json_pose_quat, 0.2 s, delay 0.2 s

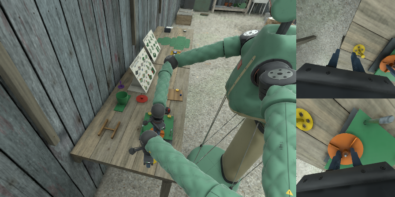R 575 232 65, 0 0 -100, 76 -65 0, 30. L 571 479 121, 0 -1 -100, 19 -98 1, 36. Base. Camera 484 890 944, 17 -73 -66, -97 -24 2
{"right": {"position": [0.575, 0.232, 0.065], "rotation": [0.002, 0.909, 0.417, -0.002], "gripper": 0.030}, "left": {"position": [0.571, 0.479, 0.121], "rotation": [0.004, 0.996, 0.094, 0.000], "gripper": 0.036}, "base": [0.000, 0.000, 0.000]}

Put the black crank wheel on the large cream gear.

{"right": {"position": [0.575, 0.232, 0.078], "rotation": [0.001, 0.909, 0.417, -0.001]}}
